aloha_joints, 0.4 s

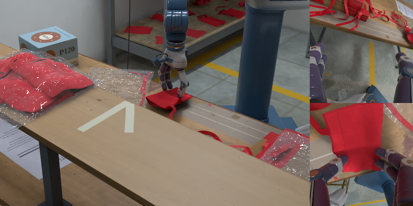R joints 133 40 84 -37 -47 144, 539 -474 806, 0 0 -100, -86 -50 0, 50, tips 0 -34 145, 12 33 146, -12 33 146. L joints 135 -5 101 99 -45 -25, 642 37 911, 43 -70 -57, -66 -68 33, 126, tips 0 75 145, 12 -74 147, -12 -74 147. Torso joints 635. Camera 2009 -675 1598, -87 8 -49, 9 100 2
[2.354, -0.087, 1.763, 1.728, -0.790, -0.438, 1.00, 0.000, 0.075, 0.145, 0.012, -0.074, 0.147, -0.012, -0.074, 0.147, 2.329, 0.706, 1.467, -0.637, -0.821, 2.522, 0.39, 0.000, -0.034, 0.145, 0.012, 0.033, 0.146, -0.012, 0.033, 0.146, 0.635]

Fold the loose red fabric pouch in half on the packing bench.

[2.353, -0.087, 1.763, 1.728, -0.791, -0.438, 1.00, 0.000, 0.075, 0.145, 0.012, -0.074, 0.147, -0.012, -0.074, 0.147, 2.295, 0.703, 1.465, -0.630, -0.784, 2.518, 0.40, 0.000, -0.035, 0.145, 0.012, 0.033, 0.146, -0.012, 0.033, 0.146, 0.635]
